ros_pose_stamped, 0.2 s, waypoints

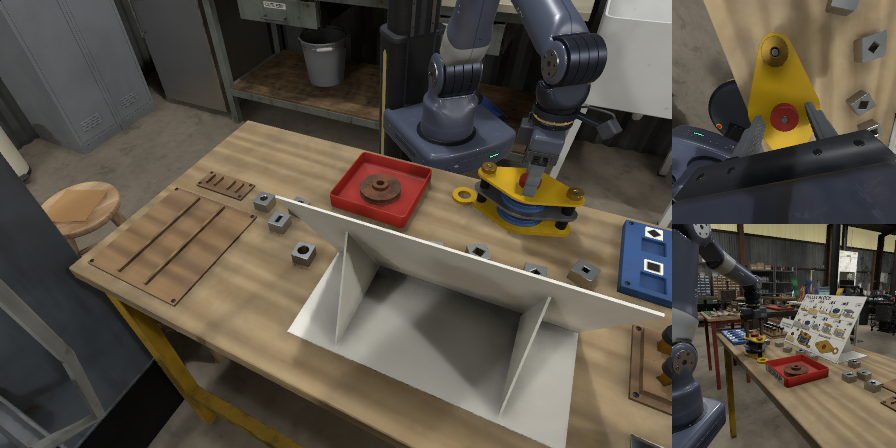R 469 -94 97, 1 -1 -100, 71 -71 1, 60. Camera 916 -630 607, -67 22 -70, 36 93 -6
pose: {position: {x: 0.4693, y: -0.0936, z: 0.0968}, orientation: {x: 0.924, y: 0.383, z: 0.001, w: 0.005}}
gripper: {position: 0.0598}

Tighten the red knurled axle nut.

pose: {position: {x: 0.4697, y: -0.0940, z: 0.1211}, orientation: {x: 0.923, y: 0.384, z: -0.001, w: 0.005}}
